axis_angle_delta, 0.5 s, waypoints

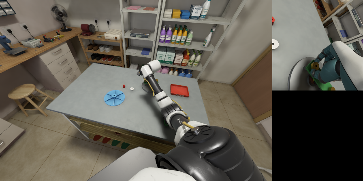R 560 -472 920, -3 -14 -99, 99 -17 -1, 8, tips 16 31 124, 17 62 125, 6 44 68, -10 40 60, -21 40 54. Base. Head -33 45. Camera 74 -49 1460, 57 -38 -73, -54 -84 1

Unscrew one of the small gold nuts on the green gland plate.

position: 0.0 -0.1 0.2; rotation: 0.17 0.04 0.98 47.6; gripper: 0.0; thumb: 0.1 1.7 -0.6; index: 0.2 -1.7 -0.6; middle: 0.0 0.0 -0.4; ring: -0.1 0.2 -0.3; little: 0.0 0.1 -0.3
base: 0.0 0.0 0.0
